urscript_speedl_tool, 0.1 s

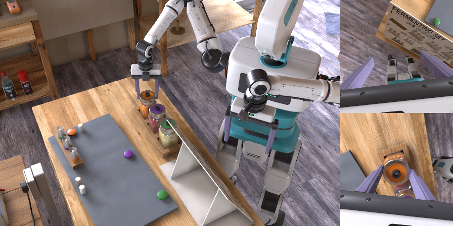R -114 1238 1414, 0 100 0, 100 0 1, 72. L 247 1000 901, 0 100 0, -91 0 41, 128. Base. Camera 1374, -1 69 72, 100 1 0

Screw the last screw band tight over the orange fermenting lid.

speedl(in_tool([0.000, 0.000, 0.000, 0.00, 0.00, -0.06]), a=5) # right
rq_move(84) # right
speedl(in_tool([0.000, 0.000, 0.000, 0.00, 0.00, 0.00]), a=5) # left
rq_move(0) # left
set_base([0.000, 0.000, 0.00])
